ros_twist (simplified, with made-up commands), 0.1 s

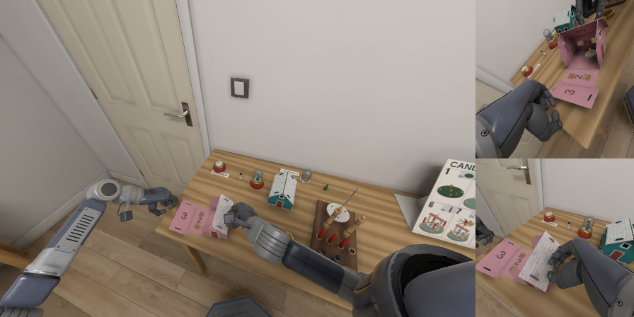R 388 -31 888, 18 53 -83, 94 -34 0, 11, tips 15 34 124, 24 60 125, 6 60 126, -10 41 66, -21 39 59. L 493 207 846, -5 -10 -99, -47 88 -6, 2, tips 17 -34 105, 19 -58 107, 6 -43 74, -10 -40 66, -21 -39 60. Base. Camera 115 -13 1438, 73 -12 -67, -17 -99 0

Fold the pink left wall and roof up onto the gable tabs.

right_twist: {linear: {x: 0.000, y: 0.000, z: 0.000}, angular: {x: 0.00, y: 0.00, z: 0.00}}
right_gripper: {position: 0.011}
right_thumb: {thumb_x: 0.000, thumb_y: 0.000, thumb_z: 0.000}
right_index: {index_x: 0.000, index_y: 0.000, index_z: 0.000}
right_middle: {middle_x: 0.000, middle_y: 0.000, middle_z: 0.000}
right_ring: {ring_x: 0.000, ring_y: 0.000, ring_z: 0.000}
right_little: {little_x: 0.000, little_y: 0.000, little_z: 0.000}
left_twist: {linear: {x: 0.003, y: 0.019, z: -0.043}, angular: {x: 0.00, y: 0.06, z: 0.80}}
left_gripper: {position: 0.003}
left_thumb: {thumb_x: 0.000, thumb_y: 0.000, thumb_z: 0.000}
left_index: {index_x: 0.000, index_y: 0.000, index_z: 0.000}
left_middle: {middle_x: 0.000, middle_y: 0.000, middle_z: 0.000}
left_ring: {ring_x: 0.000, ring_y: 0.000, ring_z: 0.000}
left_little: {little_x: 0.000, little_y: 0.000, little_z: 0.000}
cmd_vel: {linear: {x: 0.000, y: 0.000}, angular: {z: 0.00}}
